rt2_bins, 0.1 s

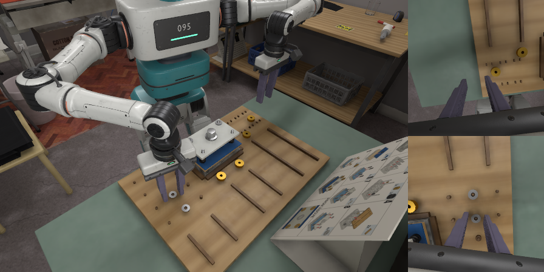R 525 -243 42, 0 0 -100, -5 -100 0, 36. L 359 212 103, 0 0 -100, 20 -98 0, 42. Base. Camera 890 -369 619, -62 38 -69, 51 86 1

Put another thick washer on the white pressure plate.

0 128 128 128 128 128 128 221 128 128 128 128 128 128 171 128 128 128
